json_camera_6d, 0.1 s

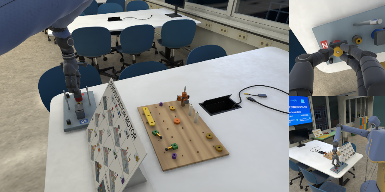R -372 -43 1056, 1 83 56, 0 56 -83, 15, tips 0 -20 176, 15 18 177, -15 19 178. Base. Camera 650, -1 -83 -56
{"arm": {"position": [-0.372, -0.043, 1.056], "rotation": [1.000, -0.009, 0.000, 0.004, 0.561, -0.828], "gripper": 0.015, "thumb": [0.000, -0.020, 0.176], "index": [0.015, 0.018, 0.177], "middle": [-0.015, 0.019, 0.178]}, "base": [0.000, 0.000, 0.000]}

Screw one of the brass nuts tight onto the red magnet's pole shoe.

{"arm": {"position": [-0.371, -0.043, 1.056], "rotation": [0.916, 0.220, -0.336, -0.402, 0.516, -0.756], "gripper": 0.001, "thumb": [0.000, 0.002, 0.166], "index": [0.015, 0.002, 0.171], "middle": [-0.015, 0.000, 0.170]}, "base": [0.000, 0.000, 0.000]}
